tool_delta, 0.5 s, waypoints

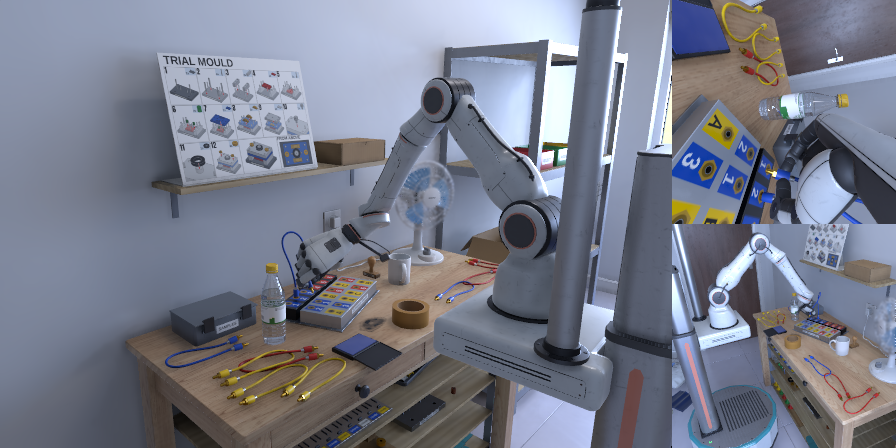R -92 544 1384, -50 77 40, -63 -2 -77, 0, tips 23 50 154, 26 79 156, 9 64 89, -14 61 79, -31 59 72. Base. Camera 641, 0 25 97, 100 0 0

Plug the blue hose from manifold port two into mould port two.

R520517515503497503500t505530483i507471481m500500500r500500500l501500501 B500500500
